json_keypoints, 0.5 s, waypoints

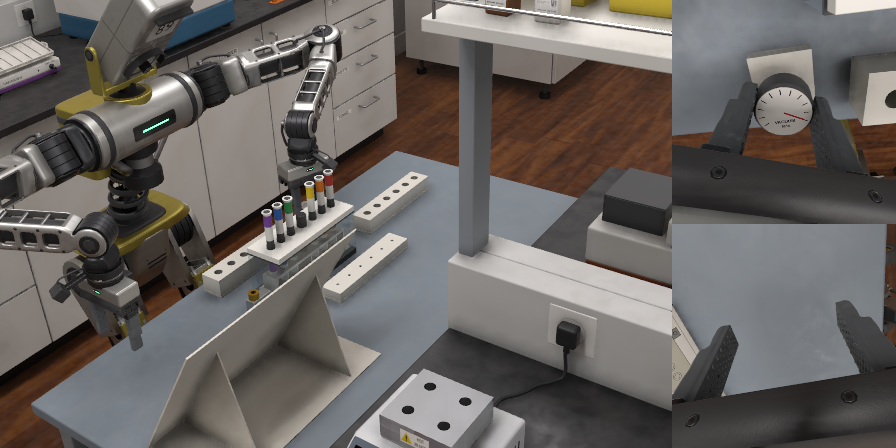R 380 -380 121, 0 0 -100, -100 0 0, 80. L 317 231 63, 0 -1 -100, -33 -94 0, 43. Base. Camera 1506 -1112 1071, -55 66 -51, 79 60 -7
{"right": {"points": [380.9, -379.8, 241.3, 430.5, -380.1, 121.1, 330.4, -379.7, 121.5]}, "left": {"points": [316.5, 231.3, 182.9, 306.3, 200.9, 63.0, 327.2, 260.1, 62.7]}, "base": [0.0, 0.0, 0.000]}

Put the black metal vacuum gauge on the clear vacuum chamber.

{"right": {"points": [380.9, -379.9, 241.2, 430.7, -380.3, 121.0, 330.0, -379.9, 121.5]}, "left": {"points": [315.7, 199.9, 243.0, 306.0, 174.7, 123.1, 325.4, 224.4, 122.9]}, "base": [0.2, 0.0, 0.000]}
